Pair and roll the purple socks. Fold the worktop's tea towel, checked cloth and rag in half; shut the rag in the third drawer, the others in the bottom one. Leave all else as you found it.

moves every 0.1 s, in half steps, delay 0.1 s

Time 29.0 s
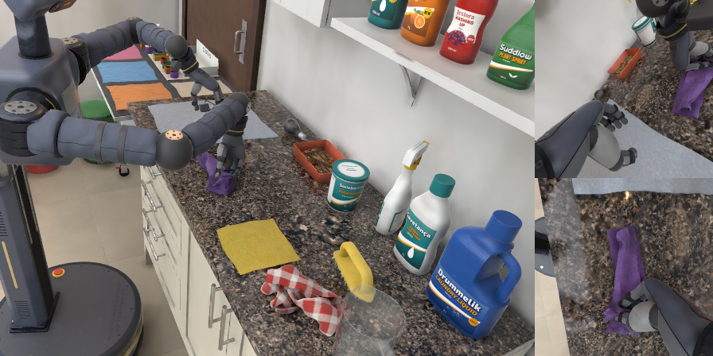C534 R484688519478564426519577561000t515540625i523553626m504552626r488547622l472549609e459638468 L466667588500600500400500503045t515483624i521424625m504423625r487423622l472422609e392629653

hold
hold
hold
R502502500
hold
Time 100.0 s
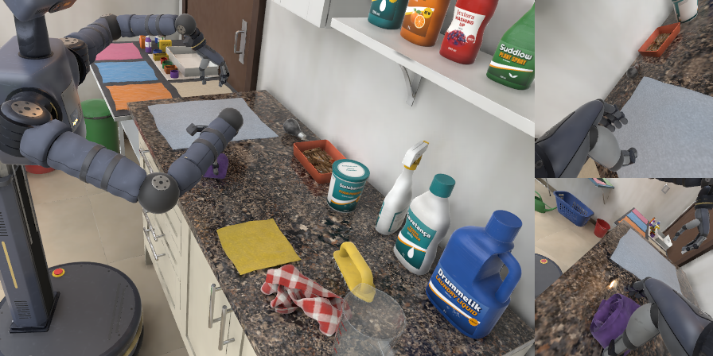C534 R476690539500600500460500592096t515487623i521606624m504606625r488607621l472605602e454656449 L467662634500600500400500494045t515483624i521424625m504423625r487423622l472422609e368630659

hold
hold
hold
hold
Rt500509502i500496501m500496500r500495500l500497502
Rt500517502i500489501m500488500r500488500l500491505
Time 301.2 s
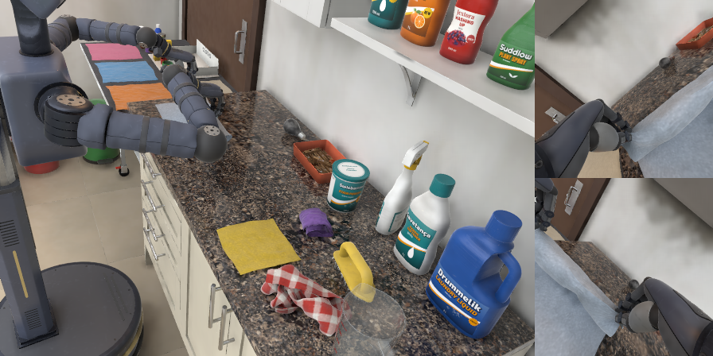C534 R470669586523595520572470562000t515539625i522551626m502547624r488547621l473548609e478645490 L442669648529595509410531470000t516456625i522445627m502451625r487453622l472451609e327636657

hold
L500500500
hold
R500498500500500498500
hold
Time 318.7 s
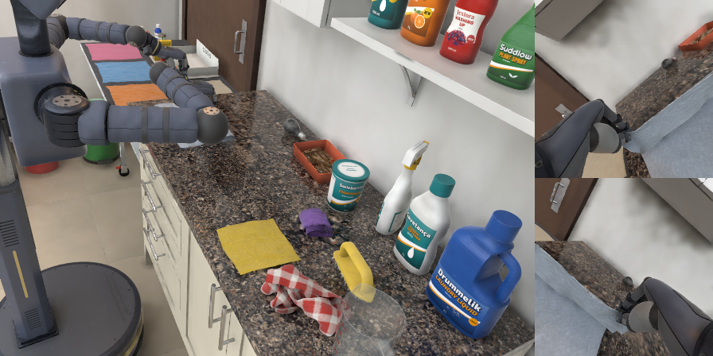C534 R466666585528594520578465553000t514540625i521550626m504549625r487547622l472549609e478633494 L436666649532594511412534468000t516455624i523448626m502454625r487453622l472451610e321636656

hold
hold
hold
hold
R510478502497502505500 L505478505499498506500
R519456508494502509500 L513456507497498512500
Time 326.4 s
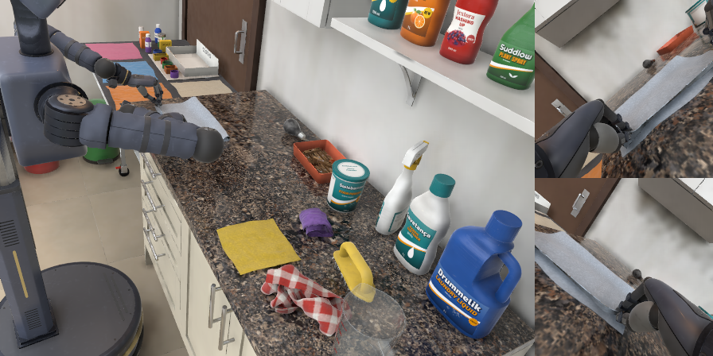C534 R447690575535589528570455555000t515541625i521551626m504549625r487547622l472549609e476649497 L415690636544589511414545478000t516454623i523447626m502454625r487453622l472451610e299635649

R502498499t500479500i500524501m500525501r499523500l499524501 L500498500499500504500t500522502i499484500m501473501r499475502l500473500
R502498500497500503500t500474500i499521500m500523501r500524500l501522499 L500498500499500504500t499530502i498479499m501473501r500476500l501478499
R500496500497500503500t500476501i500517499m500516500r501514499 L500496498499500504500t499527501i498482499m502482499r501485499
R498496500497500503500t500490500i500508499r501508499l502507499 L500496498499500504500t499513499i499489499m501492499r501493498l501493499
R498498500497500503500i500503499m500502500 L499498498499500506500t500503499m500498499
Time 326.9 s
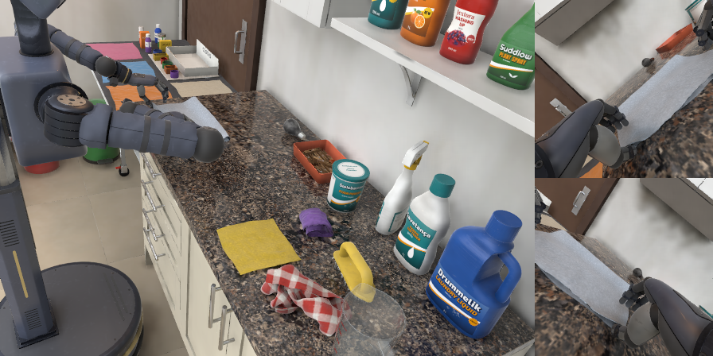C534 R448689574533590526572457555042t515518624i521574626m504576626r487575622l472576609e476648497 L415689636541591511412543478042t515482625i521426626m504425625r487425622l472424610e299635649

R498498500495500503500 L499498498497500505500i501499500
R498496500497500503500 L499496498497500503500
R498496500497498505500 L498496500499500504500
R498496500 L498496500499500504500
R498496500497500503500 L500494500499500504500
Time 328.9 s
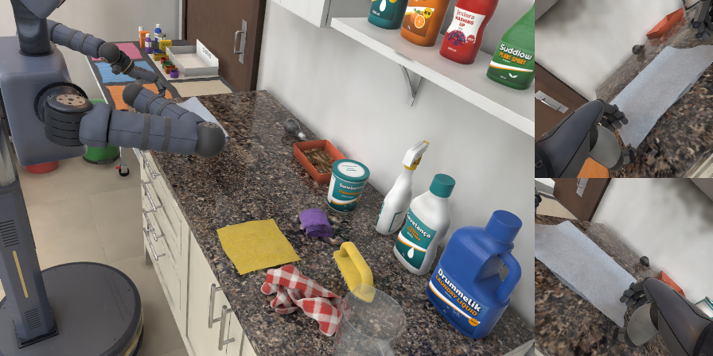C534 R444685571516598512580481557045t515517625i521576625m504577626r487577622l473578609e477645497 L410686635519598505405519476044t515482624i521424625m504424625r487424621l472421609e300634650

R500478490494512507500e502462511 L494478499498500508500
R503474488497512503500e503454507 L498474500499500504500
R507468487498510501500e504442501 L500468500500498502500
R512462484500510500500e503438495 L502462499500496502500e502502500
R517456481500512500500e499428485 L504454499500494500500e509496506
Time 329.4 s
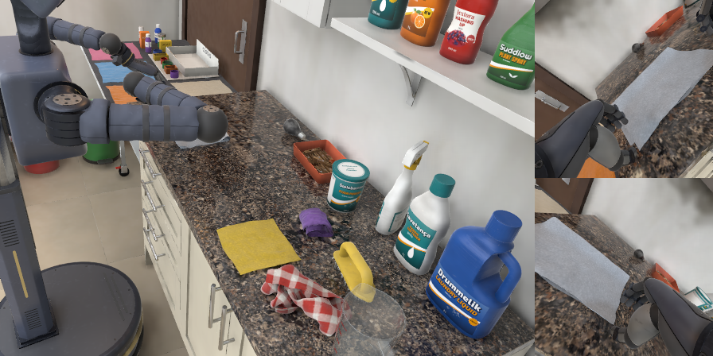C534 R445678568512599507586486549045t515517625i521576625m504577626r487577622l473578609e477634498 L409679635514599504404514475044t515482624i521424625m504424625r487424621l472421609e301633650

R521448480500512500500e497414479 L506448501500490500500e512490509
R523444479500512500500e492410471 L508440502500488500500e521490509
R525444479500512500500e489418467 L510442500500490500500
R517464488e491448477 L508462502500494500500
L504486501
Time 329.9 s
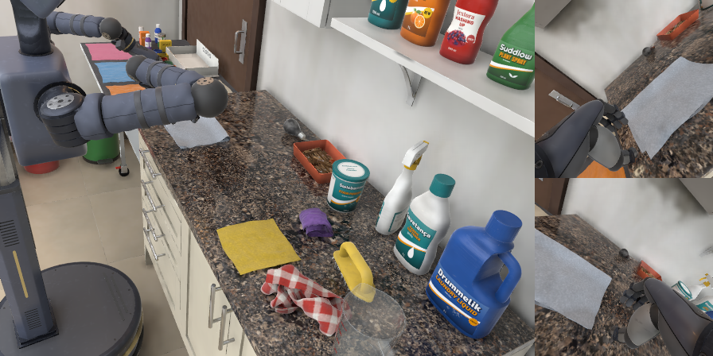C534 R451664563513599506591486539045t515517625i521576625m504577626r487577622l473578609e476611491 L411664635513599505407514466044t515482624i521424625m504424625r487424621l472421609e306631652

R500500500
hold
B500500499
B500500493
B500500481
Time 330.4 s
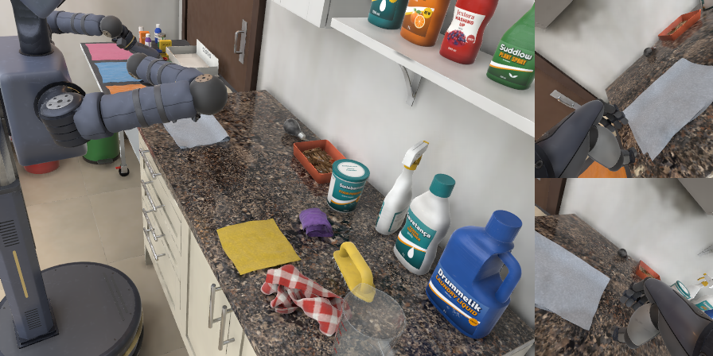C534 R451664563513599506591486539045t515517625i521576625m504577626r487577622l473578609e476610491 L411664635513599505407514466044t515482624i521424625m504424625r487424621l472421609e307631652

B500500466
R503500497 B500500452
R503500497500502500500 L503500497 B500500442
B500500434
B500500428
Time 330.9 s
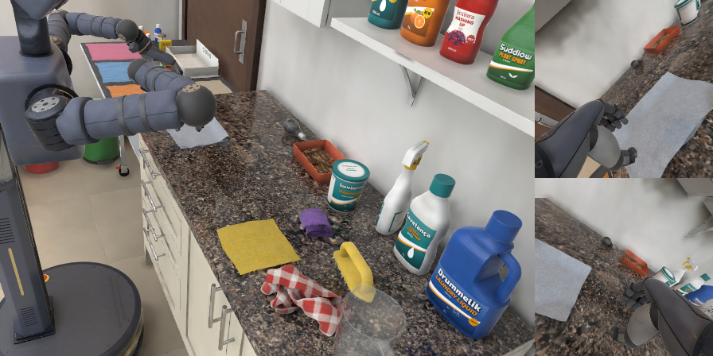C534 R458664543514599503597486521045t515517625i521576625m504577626r487577622l473578609e469610468 L432664622514599502402514484044t515482624i521424625m504424625r487424621l472421609e332631658

R499500498 L500500498 B500500425
B500500425
B500500428
B500500433
B500500441
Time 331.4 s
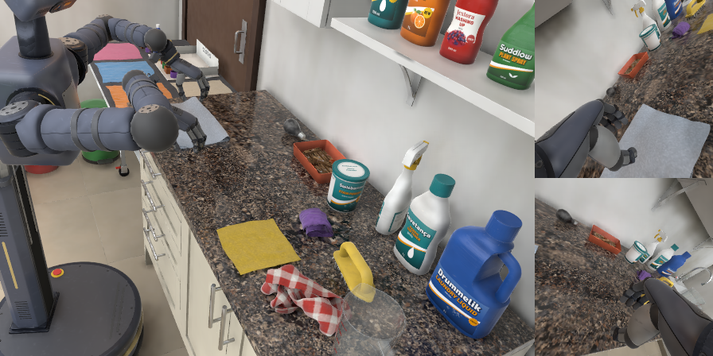C534 R460664516514599500599486496045t515517625i521576625m504577626r487577622l473578609e455610444 L455664599514599499401514509044t515482624i521424625m504424625r487424621l472421609e364631659

R500498502 B500500451
L499498504 B500500463
B500500476
R499500504
L497500503
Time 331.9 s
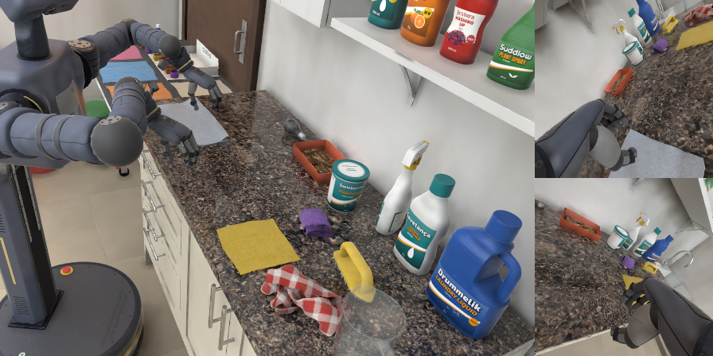C534 R459664501514599498597486482045t515517625i521576625m504577626r487577622l473578609e440610427 L466664583514599497404514523044t515482624i521424625m504424625r487424621l472421609e388631655

hold
hold
hold
hold
R521496472500504500500
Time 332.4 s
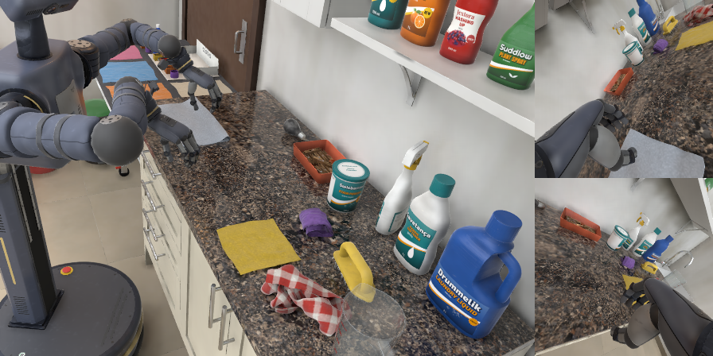C534 R459664501514599497597486482045t515517625i521576625m504577626r487577622l473578609e441610428 L465664584514599497404514523044t515482624i521424625m504424625r487424621l472421609e387631655

R542494444500508500500
R549492429500510500500
R550492427500510500500
R551492432500510500500
R550492434500510500500e462504450
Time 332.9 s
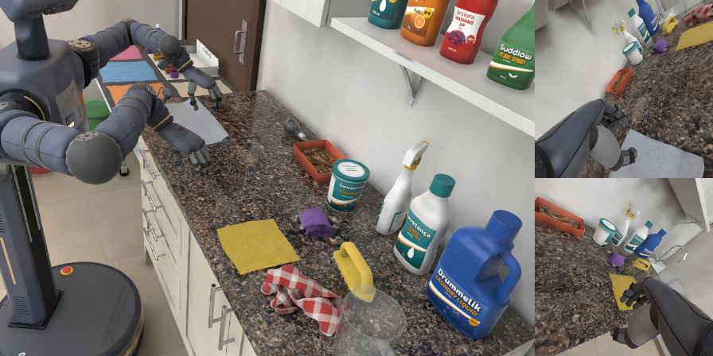C534 R471662484513599496596486474045t515517625i521576625m504577626r487577622l473578609e432613412 L465664584514599497404514523044t515482624i521424625m504424625r487424621l472421609e387631655

R550492434500512500500e465502457
R549492433500512498500e468508462
R549492431500510498500e469508466
R551492432500510500500
R550492434500510500500
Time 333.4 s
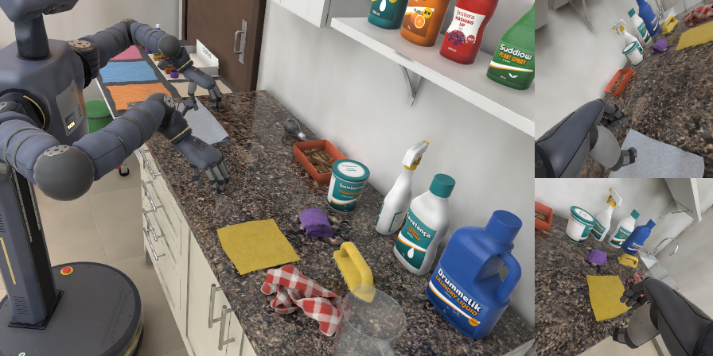C534 R485660466513599495593486465045t515517625i521576625m504577626r487577622l473578609e423615402 L465664584514599497404514523044t515482624i521424625m504424625r487424621l472421609e387631655

R545494439500510500500
R528496459
R510498486
hold
hold
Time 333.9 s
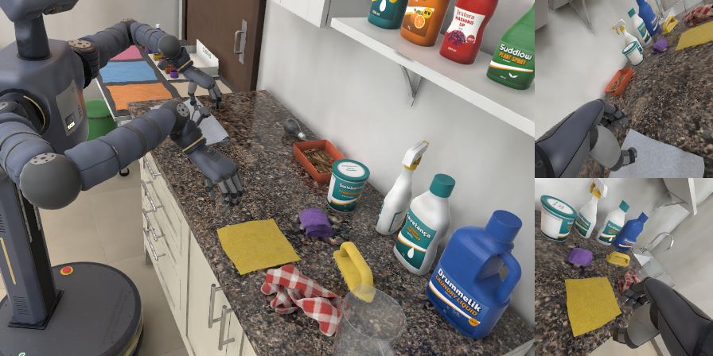C534 R491659457512599495591487461044t515517625i521576625m504577626r487577622l473578609e421616400 L465664584514599497404514523044t515482624i521424625m504424625r487424621l472421609e387631655

hold
R515504471498504500500
R528506441500506500500
R533508428500508500500
R533508430500508500500e479506483
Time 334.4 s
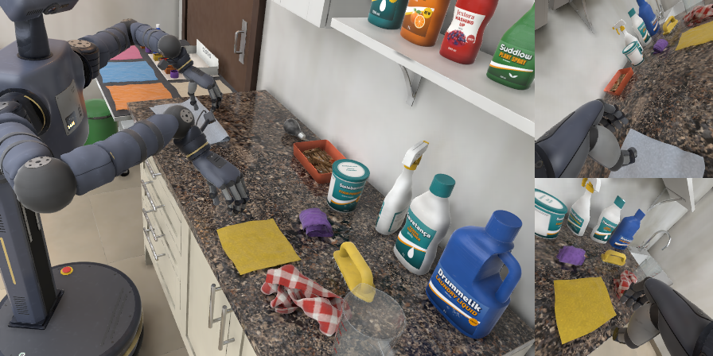C534 R496660448512599494589486457044t515517625i521576625m504577626r487577622l473578609e418618397 L465664584514599497404514523044t515482624i521424625m504424625r487424621l472421609e387631655

R533508432500508500500e481502485
R534506432500508498500
R535506430500508498500
R533506430498508500500
R533508430498508500500
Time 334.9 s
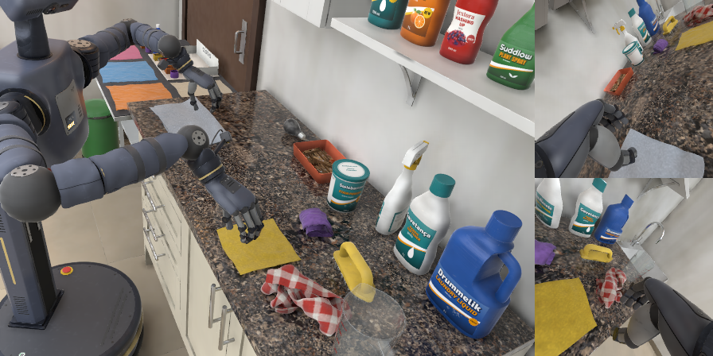C534 R504662431512599494586486452044t515517625i521576625m504577626r487577622l473578609e414620394 L465664584514599497404514523044t515482624i521424625m504424625r487424621l472421609e387631655

R533508430500508500500
R533506430500508500500
R532506436500508498500e500502500
R520506459e500500500
Re500498500
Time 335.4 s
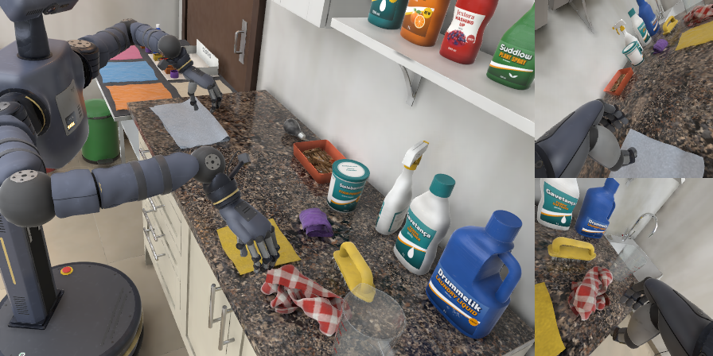C534 R513664413511599493583487445044t515517625i521576625m504577626r487577622l473578609e414622393 L465664584514599497404514523044t515482624i521424625m504424625r487424621l472421609e387631655

hold
hold
hold
hold
R498504501496490489500t500506500i500496500m500494500r500495500l500496500
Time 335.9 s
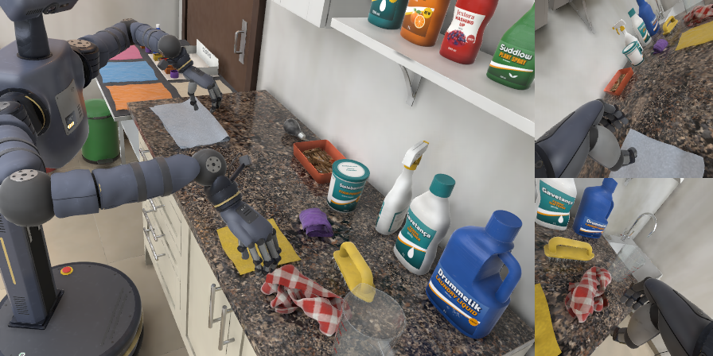C534 R513664413512599493583486445044t515517625i521576625m504577626r487577622l473578609e414622393 L465664584514599497404514523044t515482624i521424625m504424625r487424621l472421609e387631655

R495510505490478479500
R490514506489474475500t500506500i500496500m500494500r500495500
R491512504492474473500i500499500m500499499l500497500
R493514504493474476500t501510498i500495499m500497499
R495516505493476476500t500502500i500499500m500499500r500499500
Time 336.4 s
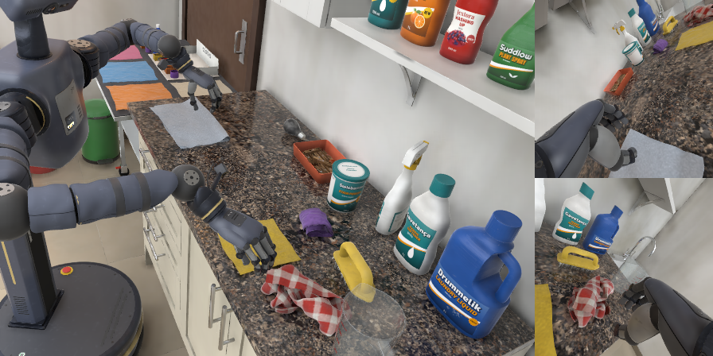C534 R512667414535593490587464466031t515525624i521571625m504570625r487571622l472573609e403627387 L465664584514599497404514523044t515482624i521424625m504424625r487424621l472421609e387631655

R495516505493478478500t500507499i500497500m500497500
R495516503495478478500t499495501i500501501m500501501
R497516503495478478500m500501500
R498516501497480479500
R498516501496480481500t500498500
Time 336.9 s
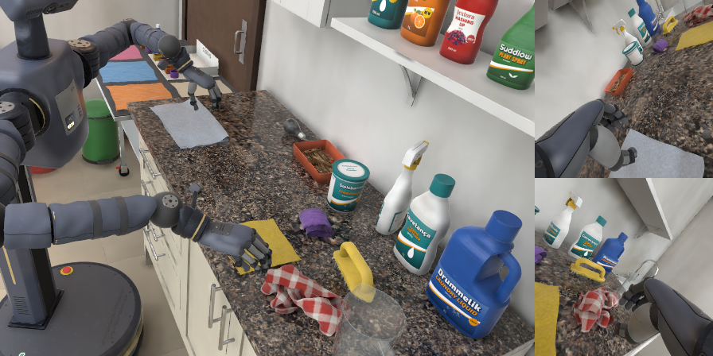C534 R512671415553585493583447484030t515525624i521570626m504570625r487570622l472573609e396631384 L465664584514599497404514523044t515482624i521424625m504424625r487424621l472421609e387631655

R498516501496482481500
R498516501496482481500
R498516501498482483500
R498516500498484483500
R500516500500484484500
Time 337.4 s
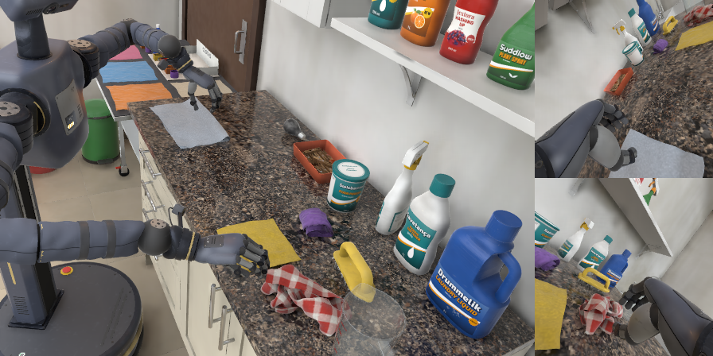C534 R512675415568573502573432501031t515524624i521570626m504570625r487570622l472573609e390637382 L465664584514599497404514523044t515482624i521424625m504424625r487424621l472421609e387631655

R500518500499484485500
R502518499499486485500
R504516501501488486500
R507518504501488486500
R511518505501488488500
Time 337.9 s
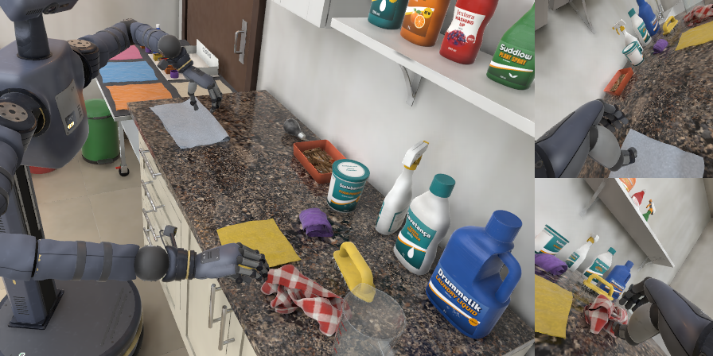C534 R513680416576564511563423509031t515524624i521570626m504570625r487570622l472573609e390644383 L465664584514599497404514523044t515482624i521424625m504424625r487424621l472421609e387631655

R515520508503488488500
R519518508503490488500
R516518510502490492500
R511510507501494496500
R503504503500498498500
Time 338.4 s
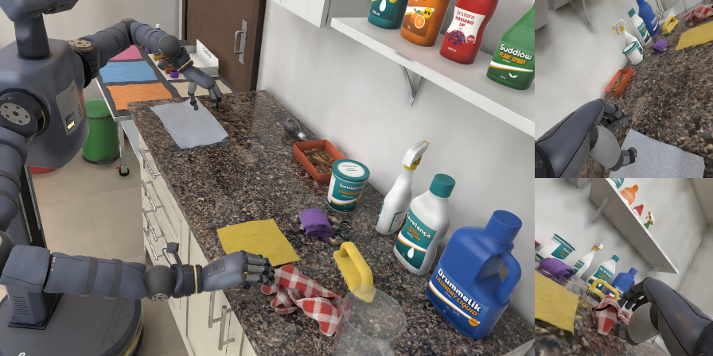C534 R517684418579558519556418513031t515524624i521570626m504570625r487570622l472573609e394649385 L465664584514599497404514523044t515482624i521424625m504424625r487424621l472421609e387631655

hold
hold
R508498502
R516498504
R519498505
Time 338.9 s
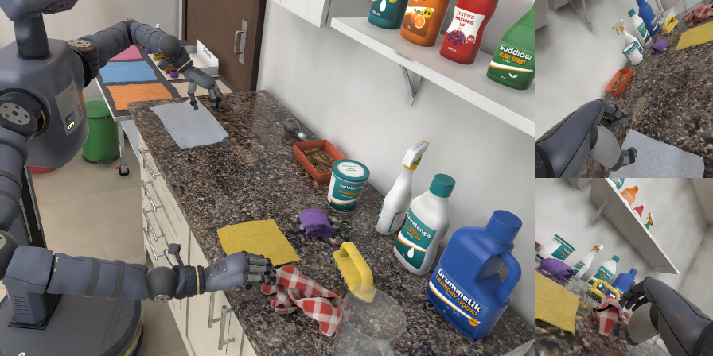C534 R518684418580557519556418513031t515524624i521570626m504570625r487570622l472573609e395649386 L465664584514599497404514523044t515482624i521424625m504424625r487424621l472421609e387631655

R518498504
R516496504e518492504
R513496505
R507496504
hold
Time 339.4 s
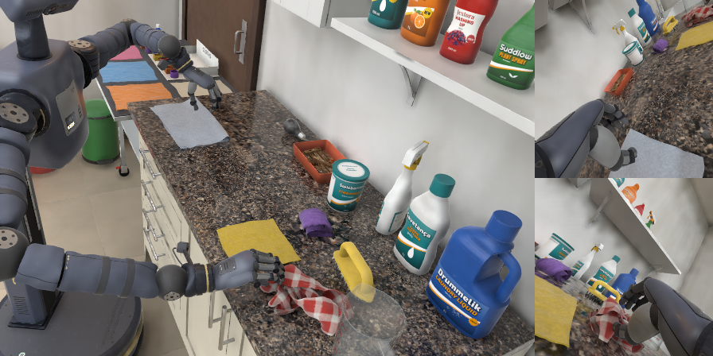C534 R522683420580557519556418514031t515524624i521570626m504570625r487570622l472573609e399649387 L465664584514599497404514523044t515482624i521424625m504424625r487424621l472421609e387632655

hold
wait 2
R502498500t500504500i500495500m500496500r500496500l500496500
R504498501t500505500i500494500m500495500r500495500
R504496501i500494500m500495500r500495500l500495500e506494501
Rt500504500i500494500m500495500r500495500l500495500e506488499
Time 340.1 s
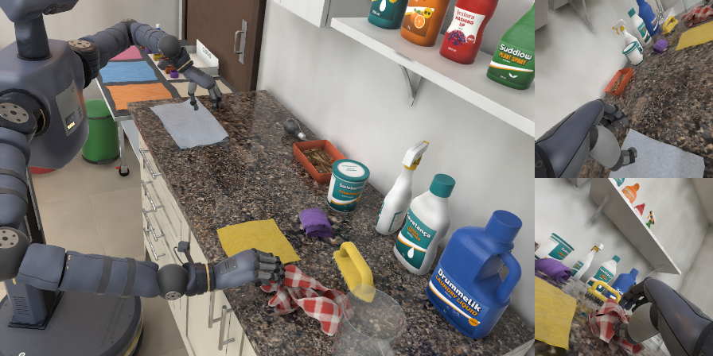C534 R523683420580557519556418513024t515527624i521565626m504566625r487566622l472569609e400649387 L465664584514599497404514523044t515482624i521424625m504424625r487424621l472421609e387631655

R502498500t500504500i500494500m500495500r500495500l500494500
R502498500t500504500i500494500m500495500r500495500l500494500
R500498500t500504500i500494500m500495500r500495500l500494500
R500498500t500504500i500494500m500495500r500495500l500494500
Rt500504500i500493500m500495500r500495500l500494500
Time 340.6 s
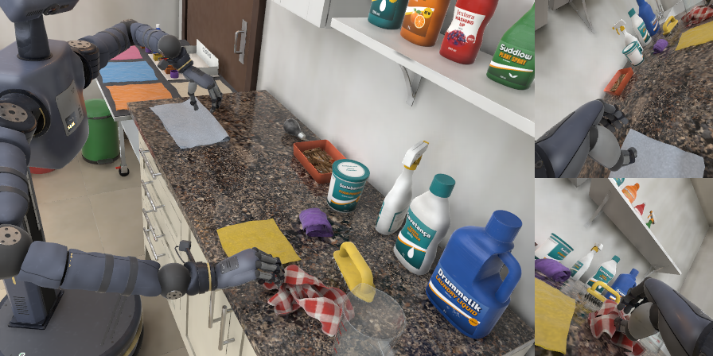C534 R523682420580557519556418513010t515533624i521557626m504559625r487559622l472561610e400648387 L465664584514599497404514523044t515482624i521424625m504424625r487424621l472421609e387632655

Rt500505500i500493499m500495500r500495500l500494500
Rt500505500i500493498m500495500r500495500l500494500
Rt500505500i500494498m500495500r500495500l500494500
Rt500506500m500495500r500495500l501495500
Rt501507500m500494500r500494500
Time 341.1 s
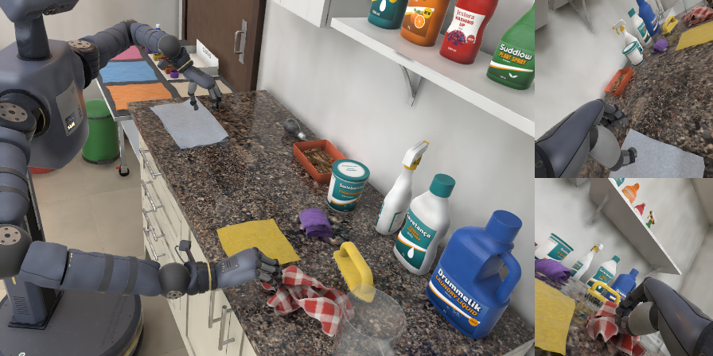C534 R523682420580557519556418513000t514537625i521551625m504552626r487552622l472553610e400648387 L465664584514599497404514523044t515482624i521424625m504424625r487424621l472421609e387632655

Rt501509499
Rt501509499
Rt502517494i499494498m501495497
Rt503529487i498487495m501491495
Rt505541479i497479489m501487492
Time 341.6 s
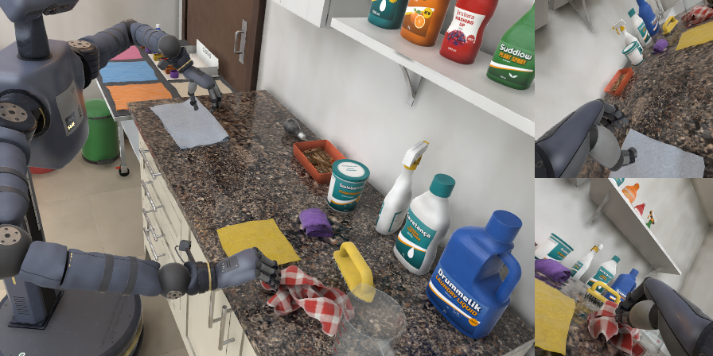C534 R523682420580557519556418513000t515541626i521550625m504549627r487547622l473549610e400648387 L465664584514599497404514523044t515482624i521424625m504424625r487424621l472421609e387632655

Rt505539480
Rm501488493
R500494500
R502486500500502500500i496480490
R504478501500504502500
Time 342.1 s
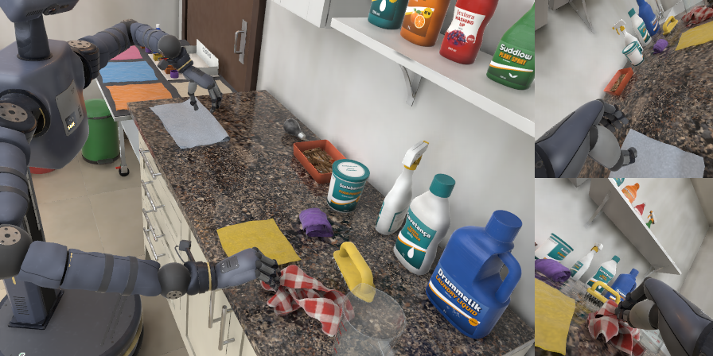C534 R523682420580557519556418513000t514546624i522549625m504550627r487546622l473549610e400648387 L465664584514599497404514523044t515482624i521424625m504424625r487424621l472421609e387632655

R504476501t506534482
R504474501500502502500
R504476501500504502500
R506474501500504502500
R506476501
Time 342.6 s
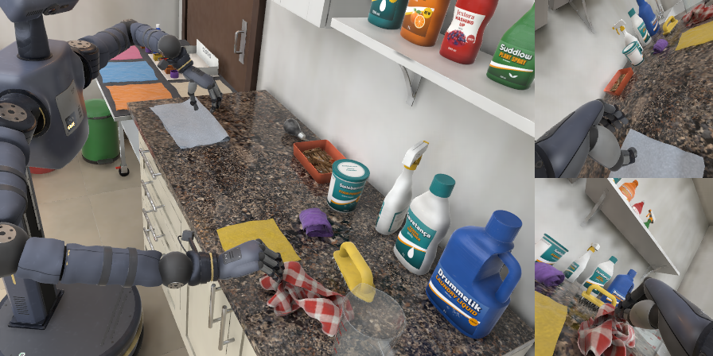C534 R525675420579559516558419512000t514547624i523550625m504550627r487546622l473549610e400646387 L465664584514599497404514523044t515482624i521424625m504424625r487424621l472421609e387632655

R506476501500502502500
R504476501500504502500
R504476501500504502500
R504474501500504502500
R504476501
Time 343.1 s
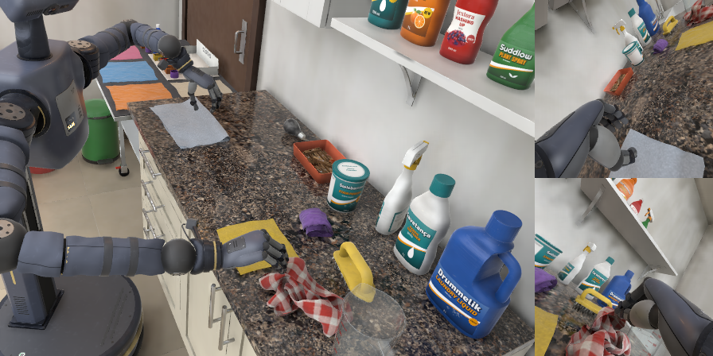C534 R526670420578560514560420510000t514547624i523550625m504550627r487546622l473549610e400643386 L465664584514599497404514523044t515482624i521424625m504424625r487424621l472421609e387632655

R504476501500504502500
R504480501
hold
hold
hold
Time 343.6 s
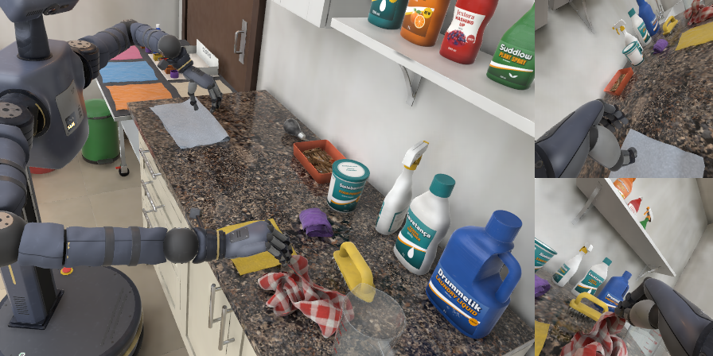C534 R527665420578562512561421509000t514548624i523550626m504551627r487546622l473549610e401639386 L465664584514599497404514523044t515482624i521424625m504424625r487424621l472421609e387632655

hold
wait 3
R502482500500504502500
R506466501499506504500
R506458501499508506500
R506460501499508506500
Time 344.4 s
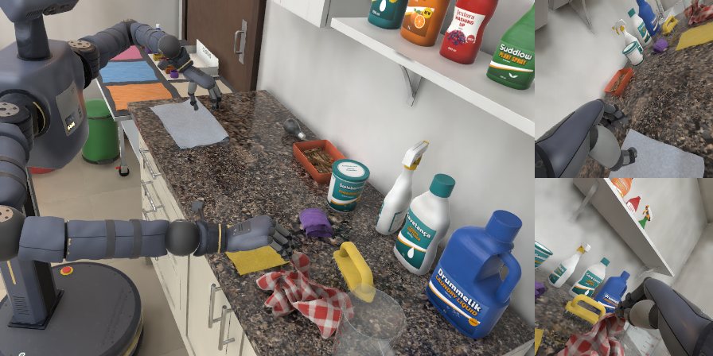C534 R528659420577563509563423507000t514548624i523550625m504551627r487546622l473549610e402634386 L465664584514599497404514523044t515482624i521424625m504424625r487424621l472421609e387632655

R506458501499508506500
R504460501499508506500
R504460501499508504500
R504460501499508504500
R504460501501508504500
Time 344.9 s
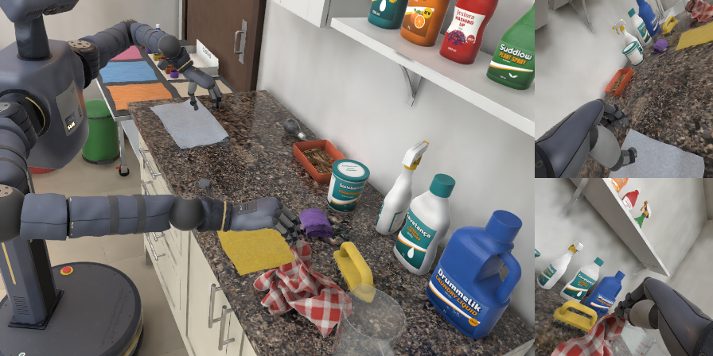C534 R529648420574567503567426503000t514548624i523550625m504551627r487546622l473549610e403624387 L465664584514599497404514523044t515482624i521424625m504424625r487424621l472421609e387632655

R503460503501506504500e504460507
R503460503499506504500
R502458500499506504500
R500460500499506504500
R500460502500506502500
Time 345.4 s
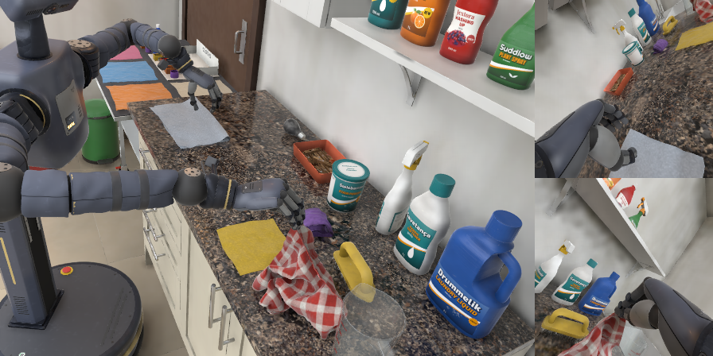C534 R530638420572570498570428499000t514548624i523550625m504551627r487546622l473549610e404615389 L465664584514599497404514523044t515482624i521424625m504424625r487424621l472421609e387631655

R500460502500506502500
R501458502501506502500
R500458502501506502500
R500460502500506502500
R500460502500506502500
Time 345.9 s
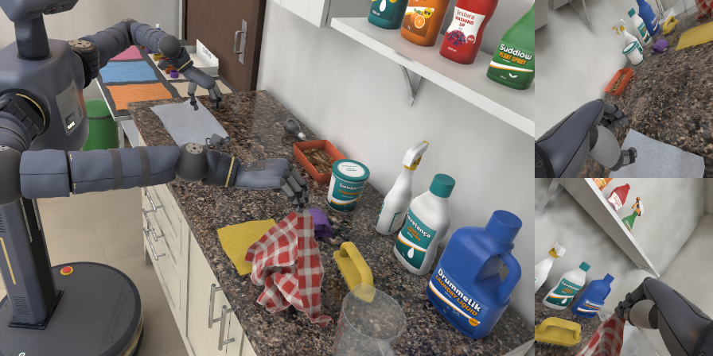C534 R529627421570571495571430495000t514548624i523550625m504551627r487546622l473549610e405608391 L465664584514599497404514523044t515482624i521424625m504424625r487424621l472421609e387631655

R500460502500506502500
R500460502500504502500
R500460502500504502500e503488507
R499458504500504502500e505494505
R497460503501506502500e505492505
